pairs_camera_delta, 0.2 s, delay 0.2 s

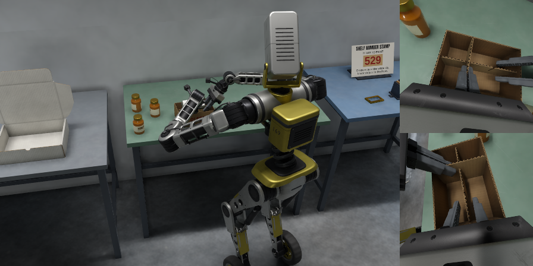R 25 -137 2047, -62 72 31, -29 -57 76, 30. L -53 -119 2001, -19 25 95, 96 -17 24, 2. Base. Camera 1174, 1 -80 -60

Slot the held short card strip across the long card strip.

R: position x=+38 y=-54 z=-25 rotation rx=-0.1 ry=+0.2 rz=+0.2 | L: position x=-1 y=+11 z=+8 rotation rx=+0.1 ry=+0.0 rz=+0.0 grip=-2 | base forward=+0 left=+0 turn_left=+0.0
